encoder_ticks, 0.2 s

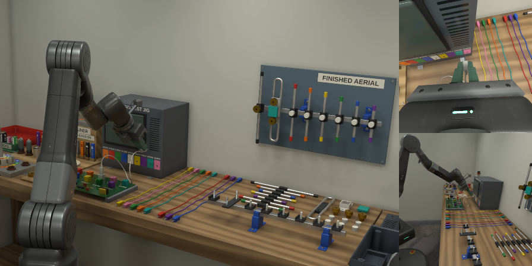R joints -72 33 86 -44 31 -115, 376 558 141, 52 42 -75, 63 -77 0, 12. Torso joints 320. Base. Camera 99 -1245 644, 26 94 -24, 97 -25 4
1230,2424,3031,1549,2404,737,12,320,0,0,2048

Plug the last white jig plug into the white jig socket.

1183,2477,2987,1537,2390,744,0,320,0,0,2048
